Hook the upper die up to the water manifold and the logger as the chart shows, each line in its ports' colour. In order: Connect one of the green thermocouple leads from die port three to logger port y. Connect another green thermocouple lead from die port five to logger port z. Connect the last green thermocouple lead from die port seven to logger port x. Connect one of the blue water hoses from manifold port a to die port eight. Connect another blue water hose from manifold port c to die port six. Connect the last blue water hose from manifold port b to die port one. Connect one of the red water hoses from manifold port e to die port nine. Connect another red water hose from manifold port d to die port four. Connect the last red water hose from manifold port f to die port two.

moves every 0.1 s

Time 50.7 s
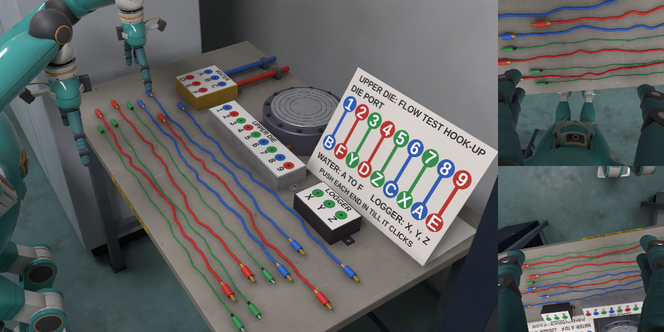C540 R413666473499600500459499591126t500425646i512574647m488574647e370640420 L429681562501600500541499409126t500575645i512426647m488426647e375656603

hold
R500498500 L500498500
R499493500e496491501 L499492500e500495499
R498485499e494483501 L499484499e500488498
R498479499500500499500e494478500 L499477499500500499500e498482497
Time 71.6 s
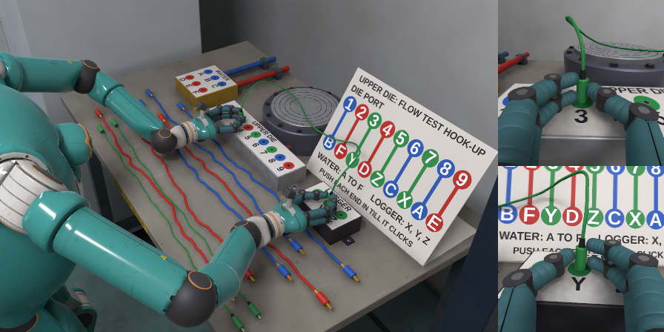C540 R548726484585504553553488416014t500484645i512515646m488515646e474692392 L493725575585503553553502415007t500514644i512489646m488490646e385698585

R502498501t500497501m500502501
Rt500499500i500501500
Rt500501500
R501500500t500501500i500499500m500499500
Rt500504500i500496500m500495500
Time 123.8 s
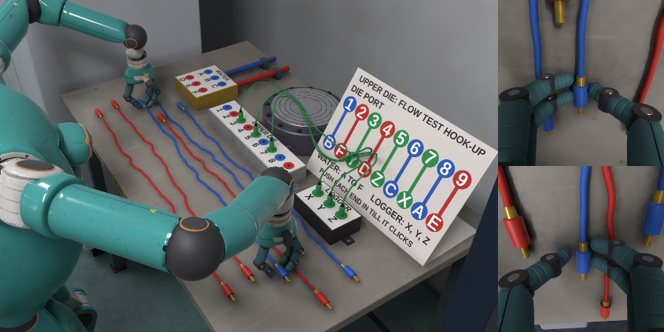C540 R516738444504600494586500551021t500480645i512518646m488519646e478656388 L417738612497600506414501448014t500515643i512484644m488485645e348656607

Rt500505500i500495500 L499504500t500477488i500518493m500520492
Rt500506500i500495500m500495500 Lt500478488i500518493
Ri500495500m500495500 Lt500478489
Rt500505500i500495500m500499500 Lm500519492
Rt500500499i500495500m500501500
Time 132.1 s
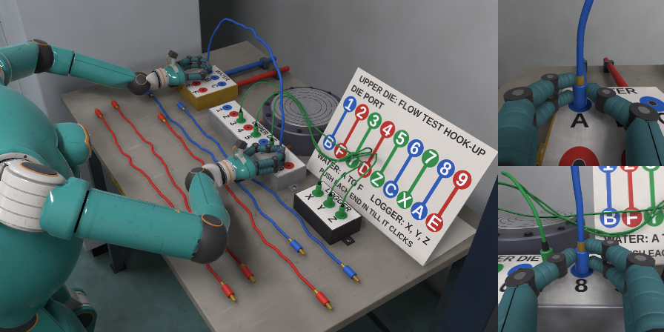C540 R521726529585504552553495415008t500487644i512512646m488514646e478697431 L466723645585505553553506415009t500512643i512487645m488486646e349691601

hold
hold
hold
hold
hold
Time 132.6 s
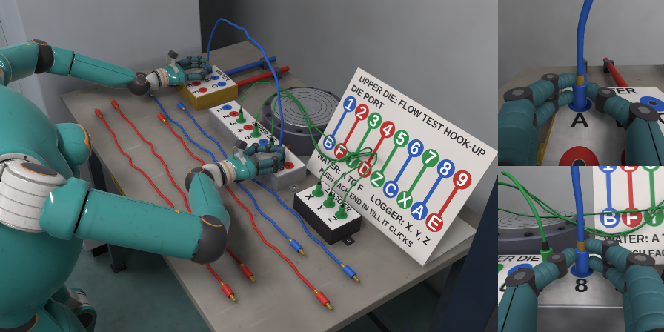C540 R521726529585504552553495415008t500487644i512512646m488514646e478697431 L466723645585504553553506415009t500512643i512487645m488486646e349691601

hold
hold
hold
hold
R500504499 L500504500
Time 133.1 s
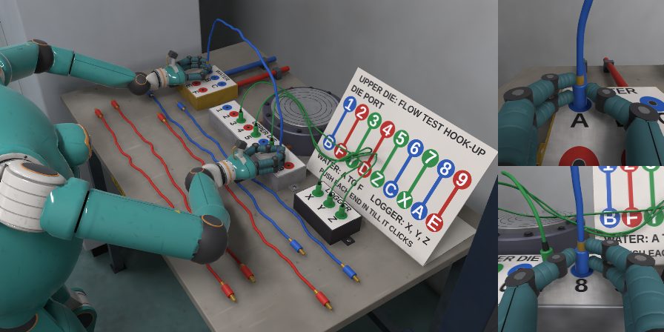C540 R521726529585504552553495415008t500487644i512512646m488514646e478697431 L466723645585504553553506415009t500512643i512487645m488486646e349691601

R500498500 L500498501
R501497500 L500496501
L500497500
R500501500 L500501500
R500505500 L500504500
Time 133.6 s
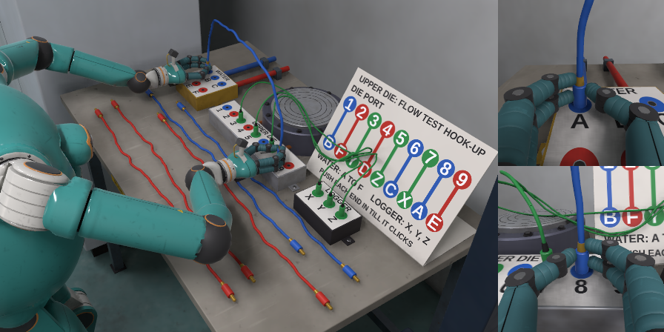C540 R521726530585507553553494415008t500487644i512512646m488514646e479697430 L466723645585507552552506415009t500512643i512488645m488486646e348689602

L500505500
hold
hold
hold
hold
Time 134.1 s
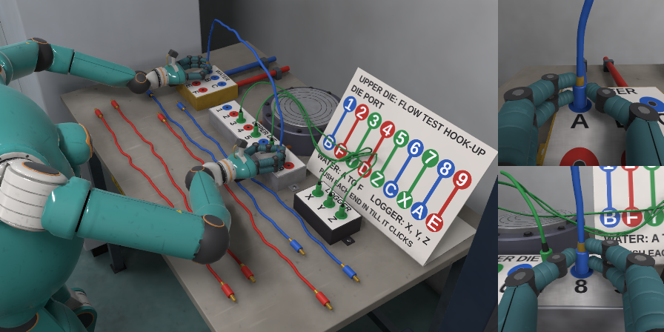C540 R521726529585506553553494415008t500487644i512512646m488514646e479697430 L466723645585506552552506415009t500512643i512488645m488486646e348690602

hold
R500505500
hold
hold
hold
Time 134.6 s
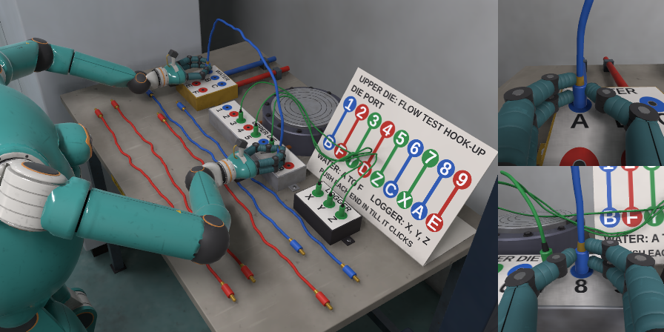C540 R521726529585506553553494415008t500487644i512512646m488514646e479697431 L466723645585506553552506415009t500512643i512488645m488486646e348690602

hold
hold
hold
hold
hold
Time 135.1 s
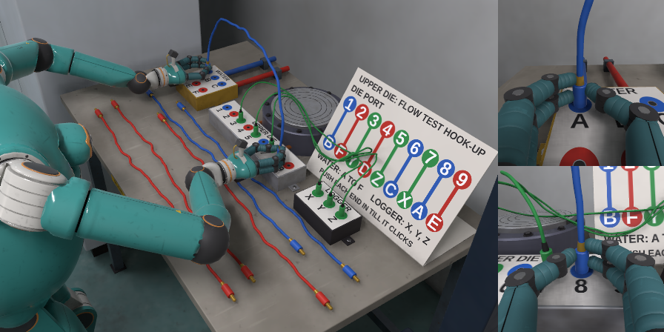C540 R521726529585506553553494415008t500487644i512512646m488514646e479697431 L466723645585506553552506415009t500512643i512488645m488486646e349690602

hold
hold
hold
hold
hold
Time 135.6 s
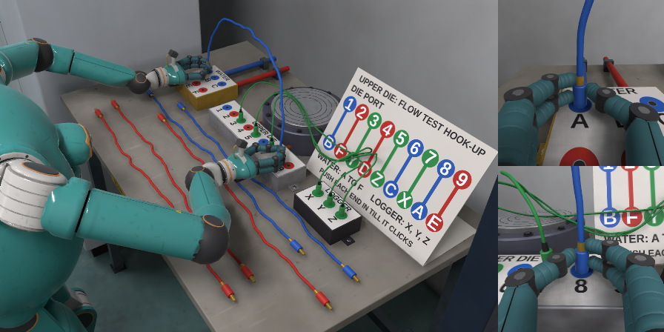C540 R521726529585506553553494415008t500487644i512512646m488514646e479697431 L466723645585506553552506415009t500512643i512488645m488486646e349690602

hold
hold
hold
hold
hold
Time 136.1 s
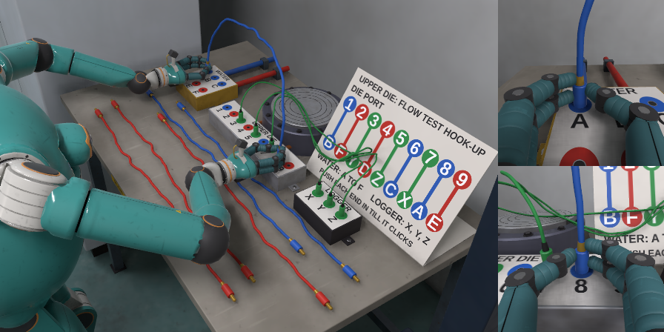C540 R521726529585506553553494415008t500487644i512512646m488514646e479697431 L466723645585506553552506415009t500512643i512488645m488486646e349690602

hold
hold
hold
hold
hold
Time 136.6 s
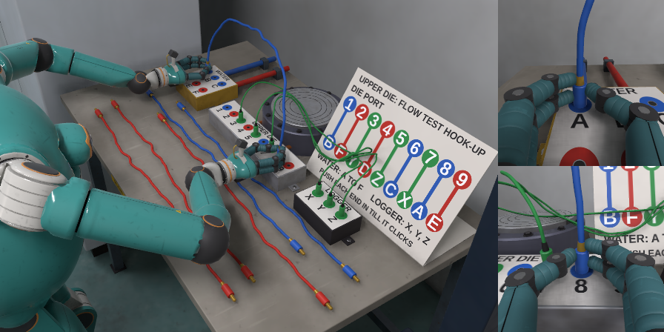C540 R521726529585506553553494415008t500487644i512512646m488514646e479697431 L466723645585506553552506415009t500512643i512488645m488486646e349690602

hold
hold
hold
hold
hold
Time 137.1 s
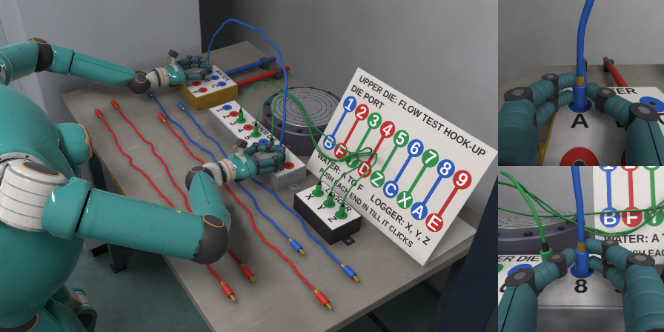C540 R521726529585506553553494415008t500487644i512512646m488514646e479697431 L466723645585506553552506415009t500512643i512488645m488486646e349690602

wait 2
R500502500t500525486i500480491m500478490 L500502500t500479489i500517493m500520492
R499499499t500516492i500488495m500486494 L500499500t500487494i500510496m500512495
R496498497t500502499i500500499m500498499 L498498499t500501500i500499500m500501499
R493497495t500493501i500507500m500505500e502497496 L495497497t500509503i500492502m500494501
R488495490t500493501i500508501m500505500e502497494 L492496494t500510503i500491502m500493501
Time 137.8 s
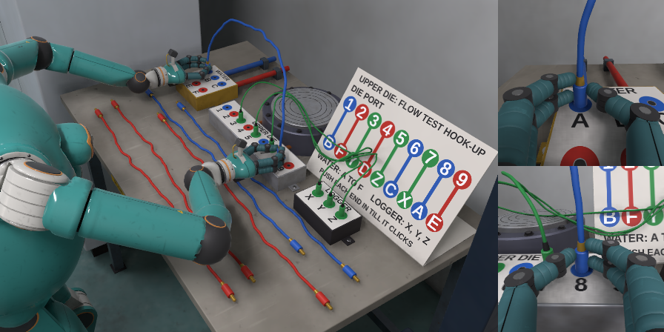C540 R520726529585507553553494415011t500486645i512513646m488515646e479696430 L465723645585507552552505415013t500515644i512486645m488484646e347689602

R485495486t500492501m500505500e501498490 L489496493t500509502i500492502m500493501
R485496483t500496501e501498485 L487498493t500504500i500497500m500497500
R486495481500498501500t500499500i500501500m500501500 L486498493499501502500t500501500i500499500
R487495478500493501500 L485497492498504505500t500499500
R489494474499489502500 L484495492499507508500
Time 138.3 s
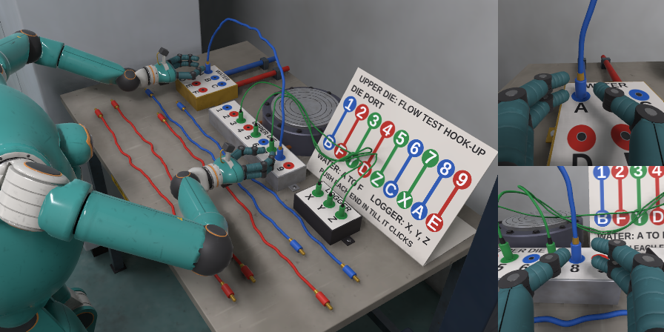C540 R513722521583507555555495417023t500479646i512519647m488519646e480694419 L459720641585508551551506414027t500523646i512479646m488479646e340683604

R492494472498485502500 L484496492499511511500
R496494472496482502500 L484496493499514513500
R500494472493480502500 L484495494499515515500
R503494472491480502500 L483496493499516516500
R506494472489480503500 L483494493500518516500
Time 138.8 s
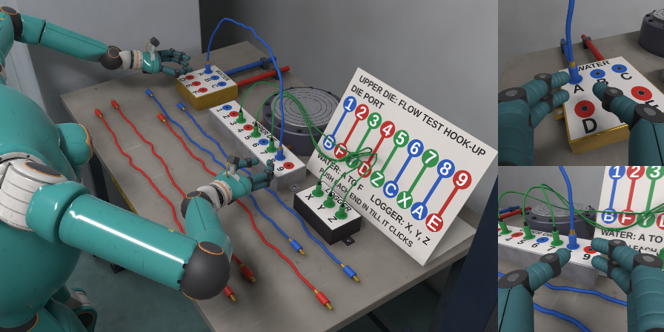C540 R510718505560517578580492440023t500479645i512519647m488519646e480676394 L449718636591531529525514404026t500522646i512479647m488479646e330667606

R509495472487479503500 L482495494500519517500
R512495472484479502500 L481494496501519518500
R513496471482480502500 L481493496502519518500e495482498
R513495471481481501500 L481493497503519518500
R513497471479480501500 L481494498504519519500
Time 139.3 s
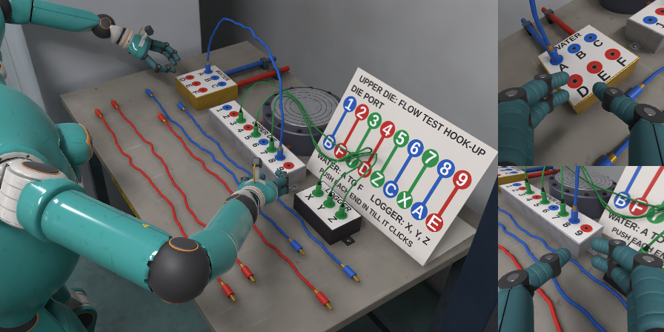C540 R515715490529543586596484476023t500479645i512519647m488519646e473657379 L439714633581559500486519403026t500522646i512479647m488479646e327656605

R513499472478480500500 L482493499506520519500
R513499472477481499500 L482494499508520520500
R513500472475481498500 L482497499509519521500
R514501472473482497500 L482500499510519522500
R514504473471484496500 L482503499510518522500
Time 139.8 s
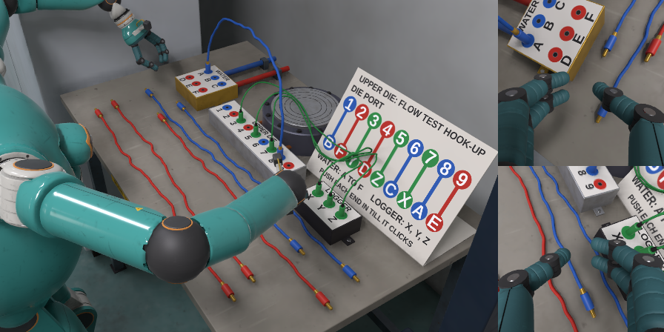C540 R521714474502576566597482518023t500479645i512519647m488519646e474648382 L428712632552585487446520419026t500522646i512479647m488479646e332651606

R513505475470485495500 L484505499511517522500
R512505479469486495500 L486507499511516522500
R511505483470487494500 L489507498510516522500
R509506487472489494500 L492507499509514520500e525497500
R507506490476492495500 L494506499508511516500
